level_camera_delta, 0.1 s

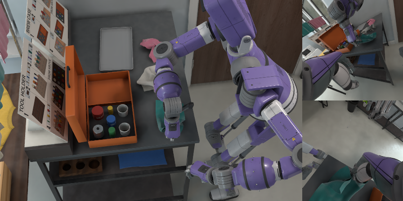R 76 1631 1016, -5 82 58, 4 58 -82, 0, tips 7 49 122, 21 48 125, 4 68 124, -12 54 121. L 173 1605 765, -7 100 6, 73 9 -68, 30, tips 15 -24 125, 21 -69 125, 4 -69 125, -12 -70 122. Base. Camera 2507, -1 81 58, 100 2 0

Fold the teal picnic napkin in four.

R495459520486505499500t509508498i499493497m500500500r500500500 L500500500t500500500i500500500m500500500r500500500 B500500500
